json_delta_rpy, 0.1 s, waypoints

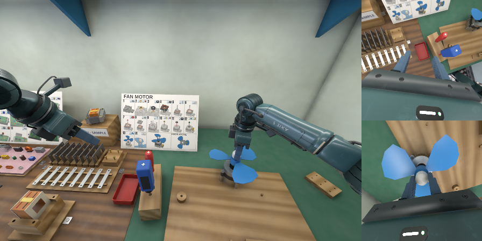R 556 -193 161, -1 -1 -100, -97 25 1, 31. L 445 288 312, 44 -25 -86, -50 -86 0, 56. Base. Camera 117 5 586, 84 4 -54, 5 -100 0

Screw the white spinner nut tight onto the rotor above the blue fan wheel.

{"right": {"position": {"x": 0.0, "y": 1.0, "z": -3.0}, "rotation": {"roll": 0.0, "pitch": 0.0, "yaw": -15.5}, "grip": 0.35}, "left": {"position": {"x": 1.4, "y": -0.2, "z": -0.8}, "rotation": {"roll": 0.0, "pitch": -0.2, "yaw": 0.1}}, "base": {"forward": -0.6, "left": -0.1, "turn_left": 0.0}}
